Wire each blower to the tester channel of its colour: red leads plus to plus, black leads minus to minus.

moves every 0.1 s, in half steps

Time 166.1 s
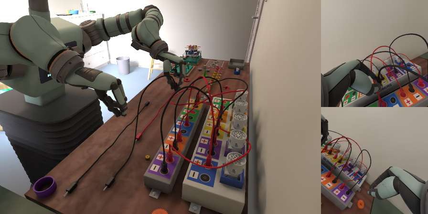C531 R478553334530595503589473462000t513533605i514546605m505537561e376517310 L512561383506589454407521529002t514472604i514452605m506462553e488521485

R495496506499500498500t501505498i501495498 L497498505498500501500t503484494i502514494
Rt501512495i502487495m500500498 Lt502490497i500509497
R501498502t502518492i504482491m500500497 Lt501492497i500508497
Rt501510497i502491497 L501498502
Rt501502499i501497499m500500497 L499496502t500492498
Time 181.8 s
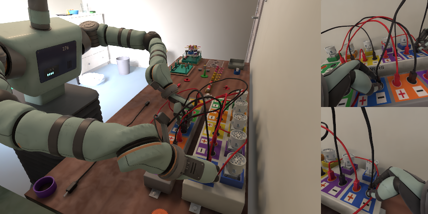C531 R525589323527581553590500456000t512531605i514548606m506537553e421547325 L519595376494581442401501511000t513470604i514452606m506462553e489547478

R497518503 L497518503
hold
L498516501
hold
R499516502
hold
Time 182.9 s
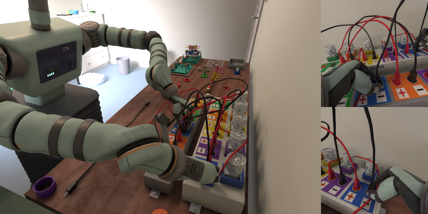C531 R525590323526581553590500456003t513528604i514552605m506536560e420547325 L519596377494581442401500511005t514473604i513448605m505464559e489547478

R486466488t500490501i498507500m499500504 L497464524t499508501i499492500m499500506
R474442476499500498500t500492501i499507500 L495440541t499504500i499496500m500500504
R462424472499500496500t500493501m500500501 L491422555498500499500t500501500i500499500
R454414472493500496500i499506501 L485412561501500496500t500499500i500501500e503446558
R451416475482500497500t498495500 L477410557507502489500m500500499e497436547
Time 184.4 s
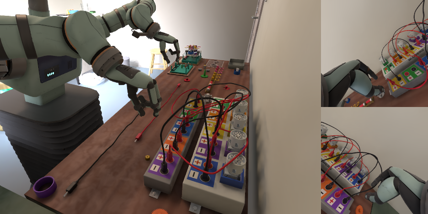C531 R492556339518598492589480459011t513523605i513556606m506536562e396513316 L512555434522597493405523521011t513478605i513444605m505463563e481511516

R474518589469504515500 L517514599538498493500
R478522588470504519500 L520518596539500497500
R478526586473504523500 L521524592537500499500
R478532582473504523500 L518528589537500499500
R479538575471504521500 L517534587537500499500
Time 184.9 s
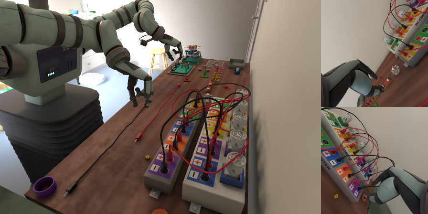C531 R486563361500594465591485461011t513523605i513556606m506536562e414507329 L517562461525593526406517528011t513478605i513444605m505463563e475513529

R480546573471502521500 L518542582537500499500
R483552568473502523500 L516550576537500497500
R484560559473502523500 L515558571535502498500
R486568550473502523500 L512568563535502500500e506520500
R487576541475500520500 L509578552537502499500
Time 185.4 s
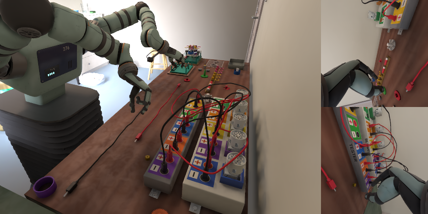C531 R482580377481579441592494462011t513523605i513556606m506536562e434506353 L522579482526579556406508534011t513478605i513444605m505463563e473519534

R491580532475500520500 L507584538535504498500
R492580523476500518500 L504586526529504498500
R494574516481498512500 L501580516522502498500
R494560508 L498564509
R495542504 L497544503
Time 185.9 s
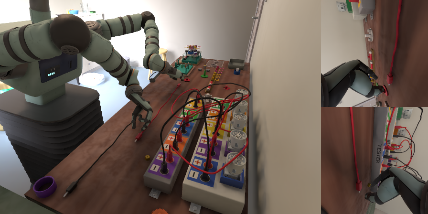C531 R480600381473565429593498463011t513523605i513556606m506536562e444520371 L524600488528566570407502536011t513478605i513444605m505463563e480529529

R496518499 L496518499499502498500
hold
L498496499500500500500
hold
hold
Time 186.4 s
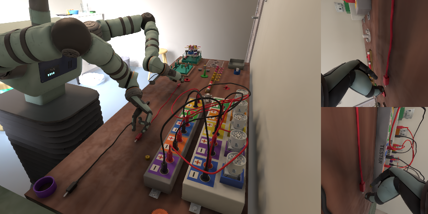C531 R480601381473566429593498463011t513523605i513556606m506536562e444522371 L524602488529566570407502537011t513478605i513444605m505463563e480531528

L498496499
hold
R499498496 L497494497
hold
L497496497
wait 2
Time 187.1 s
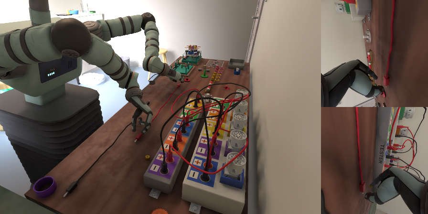C531 R480601381473566429593498463011t513523605i513556606m506536562e444522371 L524601487529566569407502537011t513478605i513444605m505463563e480531528

R498512499 L499512502
R498528499 L499526504
R498528501500502500500 L499526502
R498518501 L498518501
R498508499 L498508499
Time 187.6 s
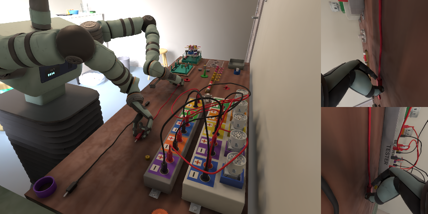C531 R480607381472566430593498462011t513523605i513556606m506536562e445527372 L524607488529566570407502537011t513478605i513444605m505463563e481534527

L496500499
hold
R498500499
Rt501504500i500496500 Lt502497500i500502500
R498498499t501507500i500493500 Lt501495500i500504500
Li500504500
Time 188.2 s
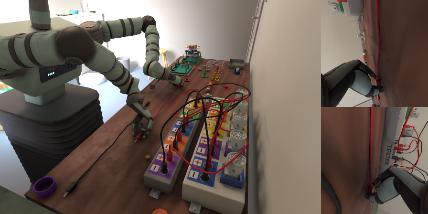C531 R480607381473566430593498462008t512525605i513554606m506536562e446527372 L524607488529566570407502537009t511476605i513445605m505463563e481534527

Rt501506499i501492499 Lt501494500i500505500
Rt501506499i501492499 Lt501495500i500505500
Rt501502499i501495499 Lt501495500i501506500
Rt501507498i502490497m500500499 Lt501494500i501507500
Rt502513495i503485494m500500497 Lt501495498i501506498m500500499
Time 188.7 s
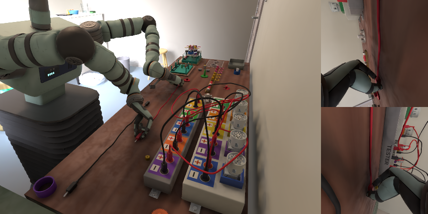C531 R480607381473566430593498462002t512528604i513550606m506536562e446527372 L524607488529566569407502537002t512471605i513448607m505464563e481534527

Rt502517494i503482492 L498498501t502489496i502512495m500500498
Rm500500497 Lt502484493i503517492m500500497
Rt502514495i503485494m500500497 Li503517493
Rt502516495i503484494 Lt502484494m500500497
Rt502517494i503483493m500500497 Li503517493
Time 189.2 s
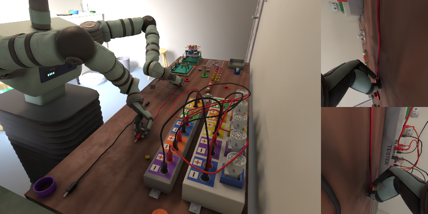C531 R480607381473566430593498462001t512529604i513549606m506537558e446527372 L524607488529566569407502537000t512469604i513450605m505463560e481534527

Lm500500497
Rt502514495i503485494m500500497 L498496499
R498492499t502515494i503483493 L498492499e503492495
R498488499t502516494m500500498 L498486499t502486495i503515495m500500497
R498490499t502514495i503485494m500501498 Lt502491497i502510497
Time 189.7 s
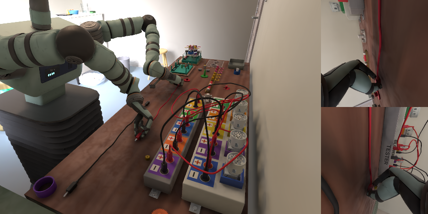C531 R480607381473566430593498462001t512530604i513549606m506537554e445526372 L524606488529566569407502537000t512469604i513450605m505463556e481533526

Rt501509498i502490497 Lt501493498i501508498
Rt501507498i501491497 Lm500499498
hold
hold
hold
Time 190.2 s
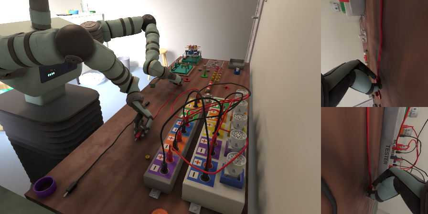C531 R480606381473566430593498462002t512529605i513549606m506538553e445526372 L524606488529566569407502537002t512470605i513450606m505462553e481533526

R499472502501498498500 L498482499
R500446506505498494500 L497466497498500501500t501491497
R500430506512498486500t502509497e483452472 L494452493490502501500
R500422508521494479500e476448453 L494442493482502503500
R502418508524494476500t502510497i502490497e472452448 L494438493478502502500
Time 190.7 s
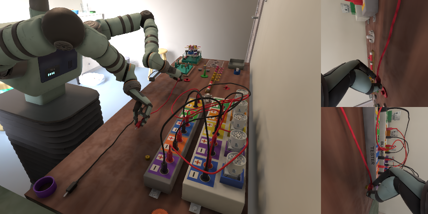C531 R481593383482574435593492465002t512529604i513549606m506538553e442515366 L523597487529571564407503538001t512470604i513449606m505462553e478527531

R502422508526494474500t501512496i502488496e471454450 L496436493476502503500
R507422508526494474500t501513496i502487495e465456454 L498436492476502505500
R510422512526494476500t502512497i502488496e465464454 L498436492476502505500
R512420513526494476500t502510497i502490497e468476455 L498434492474502504500
R512424513526494474500t501509497i501491497 L495436491474504504500
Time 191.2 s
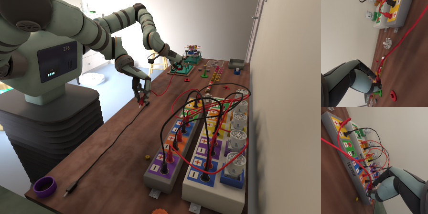C531 R485572387505590456592478467002t512529605i514549606m506538553e432503353 L523581484527585545408509538001t512470604i513449606m505462553e468520541

R517428514526494474500t501510497 L497438490476504503500
R524430516526494474500t501509498 L501436489476502503500
R530436518526494474500t501509497 L501438489476502505500
R536442523524492474500t502511496i502489496 L500438487476502505500
R545452526526492474500t502513495i502488495 L502438485474502504500
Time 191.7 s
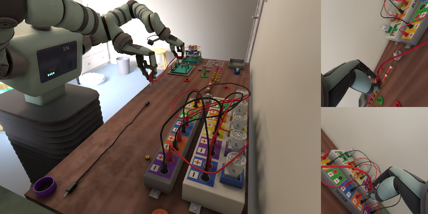C531 R493554393530593479587464465002t512529605i513549606m506538553e426501346 L523565481524594523409514538001t512470604i513449606m505462553e460516547

R552466528526492474500t502514495i502486495 L504440484474504504500
R559484529526494476500t502516495i503484494 L506442479476504503500
R563498529527494479500t502517494i503483493 L509446474476502503500
R564514525531494491500t502518493i503482492 L514458464476502503500i502510497
R561528522533494505500 L521474458474502504500
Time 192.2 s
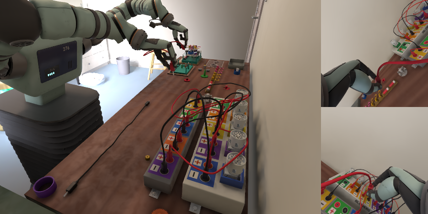C531 R511551401546589505582459460001t512529604i515548606m506538553e431510346 L526551474521598500409520536001t512470604i513450606m505462553e458515548

R555540515534494511500t503518493 L527494457474502504500
R549550510535494513500 L529512458476504503500t502491497
R542560508536494514500t509515494i494484492e518554503 L527526465476504503500t502489497i501512496
R537566504536494514500t507513495i493487494 L525536472474502504500t503487496i502513495
R530568502535496513500 L523544479474502504500t502485495i502515494
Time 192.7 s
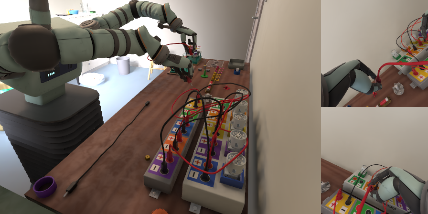C531 R524565405534587535588484455000t506533603i517548606m506538553e436524347 L534556463517596476409524533001t512470605i513450606m505462553e464517544

R525572499533496513500i499483492 L522548483476504503500t503483494i503516493e517514489
R522576496524496510500 L519548486478504502500t503481493i503518493
R517578495514498504500 L516544489478502502500t503483494i503516494m500500499
R512566497509498502500 L511536495482500503500t502489496i499511496
R508548498t507509498i496490496 L508526498486502502500t504493498i496509497
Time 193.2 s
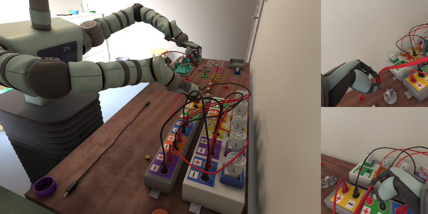C531 R530586405526581553590500456000t506533603i520546605m506538553e439540347 L540569459513589457409528530000t510469604i517451606m505462553e467521542

R501524498t507505499i495494498 Li498509497
R498506499 L498500499t505491497i501508497
Li501508497
Rt503508498i500491497
Lt501491497
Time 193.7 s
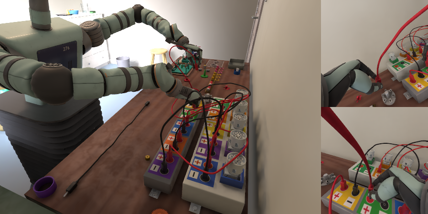C531 R531589405526581553590500456001t509529604i514549606m506538553e439543348 L540570459512588454409528530002t514470604i513450606m505462552e468522542

hold
Rt501509498
hold
hold
Lt499492497i501509497
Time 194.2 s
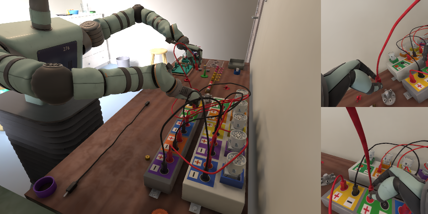C531 R531589405526581553590500456001t508529604i514549606m506538553e439543348 L540570459512588454409528530001t514470604i513450606m505462552e468522542

hold
hold
hold
hold
R492500500
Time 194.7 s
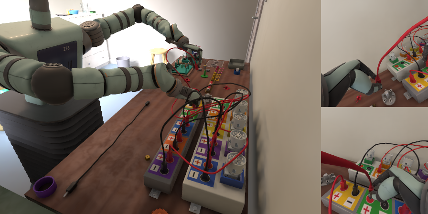C531 R531589405526581553590500456001t507529604i514549606m506538553e439543348 L540570459512588454409528530002t512470604i513450605m505462552e468522542

R488504503 L496496495
R490506503e501502504 L499492477499500504500
R494508500 L505486455498500507500
R499506496 L513482431495500512500
R502504493 L521482417494502514500
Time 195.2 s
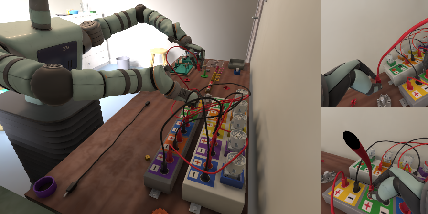C531 R530592405526581553590500456001t508529604i514549606m506538553e439543348 L542568450507587452407524530002t512470604i513450605m505462552e473522536

R502500493 L535484414496502516500t501490498i501510497
R499500496500504500500 L546488417496500516500
R496500499500518500500t501510497i502488496 L561496425494500514500t502488496i502511496
R494498502500532500500t500512496i502486495 L572502433494500514500t502487495i502513495
R495496504500538500500t499514495i502485494 L570510435494500514500t502485494i503515494
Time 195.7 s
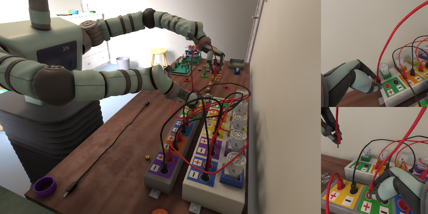C531 R530592404530581551585501448001t508529604i514548606m506538553e439544349 L554567430494585448405512530001t512470605i513450606m505462552e486527512

R497496503498538499500t500516494i503484493 L560522436494502514500t502484494i503517494
R494498502498538499500t501517493i503482492e517500535 L531548449494500514500t502482493i503518493
R494496502500540500500t502518493 L502568466495500512500
R495496504500540500500t505516494i498488494 L495564483497500505500t502485495i503515494
R497494503499536498500t513514496i498487494 L494548495t501490497i502510496
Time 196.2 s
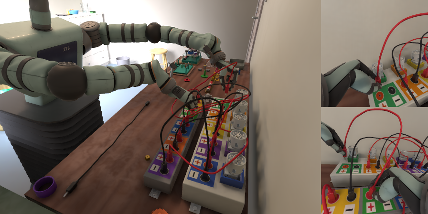C531 R530592405548581535558501419000t499534601i518542604m506538553e443544358 L564580416481581444405500532001t512470604i513450606m505462552e491540493

R496496501499522498500 L494526500t501492498i501509497
Rt515511498i501489495
R496498499500502500500t515507500i501493497 Li501508497
Rt514505500i500495498 L496496499
Rt512506500
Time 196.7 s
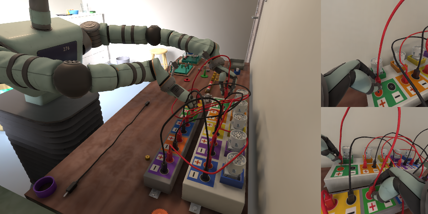C531 R530592405551581529549500413000t502532603i516546605m506538553e444545361 L564584416482581444405500532002t512470605i513450605m505462552e491542493

Rt509507499i499492497
Rt506508498
R498496499
L494494502
hold
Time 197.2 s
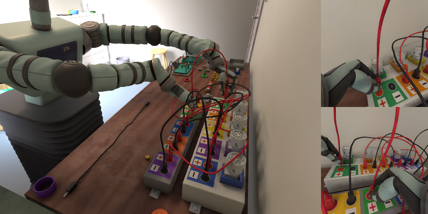C531 R530592405551581529549500413001t505528604i514547605m506538553e444545361 L564584416482581444405500532002t512470605i513450605m505462552e491542493

hold
hold
hold
hold
hold
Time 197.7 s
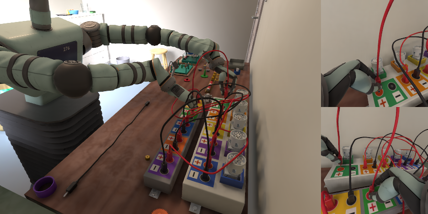C531 R530592405551581529549500413001t505528604i514547605m506538553e444545361 L564584416482581444405500532002t512470605i513450605m505462552e491542493

hold
hold
hold
L492502500e500500492
L488506501
L490506503
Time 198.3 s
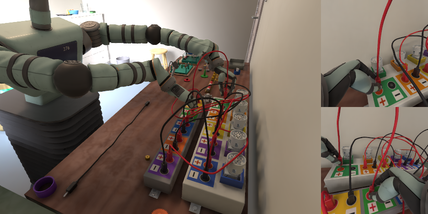C531 R530592405551581529549500413001t505528604i514547605m506538553e444545361 L563585416482581444405500531002t512470605i513450605m505462552e491541494

L494506500
L496504501
L498502501
L496500501
hold
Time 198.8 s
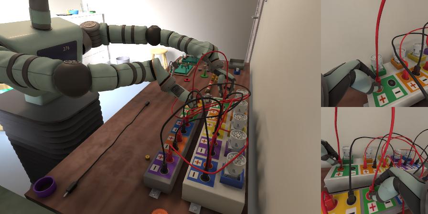C531 R530592405551581529549500413001t505528604i514547605m506538553e444545361 L563587417482581444405500532002t512470605i513450605m505462552e491543494

L496498501t501489497i501509498
Lt501488496i501511497
Lt501486495i502513496
Lt502485494i503515494
Lt502484494i503517493
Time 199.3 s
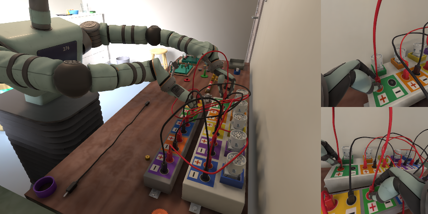C531 R530592405551581529549500413001t505528604i514547605m506538553e444545361 L563587417482581444405500532001t513469604i513450606m505462552e491543494

Rt504511498 Lt502482493i504519492
R496500501 L496498499t501487495i502514495
R498502501 L496500499t501488496i499512495
R498508499t504512497i502489497 L495506497t504487495i493513494
R498514499t503513496i502487496 L496512499t506485495i498515494
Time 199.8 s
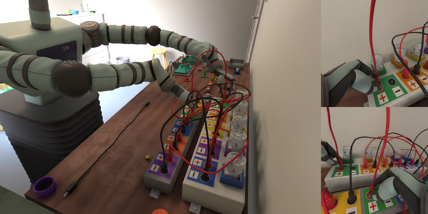C531 R530593405551581529549500413001t505529604i514547606m506538553e444545361 L563588417482581444405500532000t510469604i515450605m505462552e491543494

R498516499t502515495i502485494 L496516501t507483493i502517493
R498514501t502516494i503483492 L496516501t505480492i503518493
R498514501t502517494i503481491 L496516499
R496518501t502518493i504479490 L495516497t502482493i501519492
L495514497t501482493
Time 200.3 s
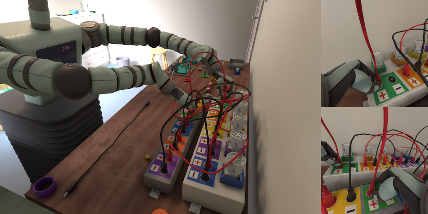C531 R530595405552580529549500413000t502532603i516546606m506538553e444547362 L563591417482581444405501531000t515468604i513449606m505462552e490545494

Rt503516494i501481491
hold
Rt512516494
Lt499483493
R498512499
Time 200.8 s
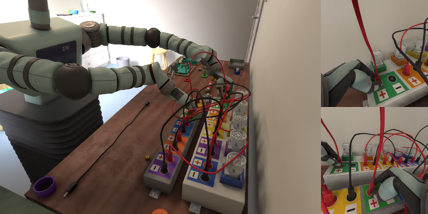C531 R530596405551581529549500413000t504533602i516547606m506538553e444547362 L563591417482581444405501531000t516468604i513449606m505462552e490546493

R498514501
R498516501
R500516500
R500516500 Lt498483493i503521491
hold
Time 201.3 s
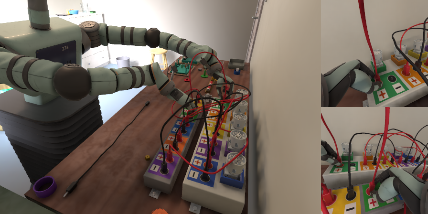C531 R530596405552581529549500413000t506534602i517548606m506538553e444548362 L563591417482581444405501531000t515468604i515449606m505462552e490546493

hold
L494504495501500502500
hold
hold
Lt501485494
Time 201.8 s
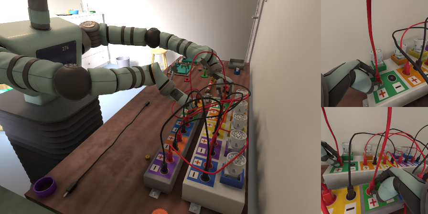C531 R530596405551581529549500413000t506534602i517548606m506538553e444548362 L563591418482581444405500531000t513467604i520449606m505462552e490546493

hold
R500520500
R500522500
R502524499 L496504495t502485494i497522490
R502524499
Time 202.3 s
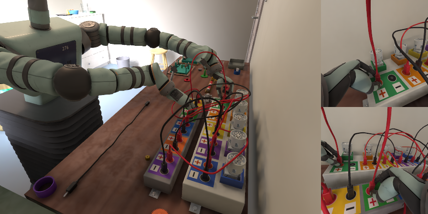C531 R530596405551581529549500413000t507534602i517549606m506538553e444548361 L563591417482581444405500531000t513467604i519449606m505462552e490546493

hold
Lt505485494i501521491
hold
hold
hold
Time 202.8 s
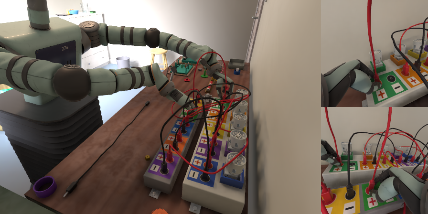C531 R529597405551581529550500413000t509534602i517551607m506538553e443548361 L563591417482581444405501531000t512467604i513449606m505462552e490546493

R504524501
R504528501
R502530501
hold
R505530503
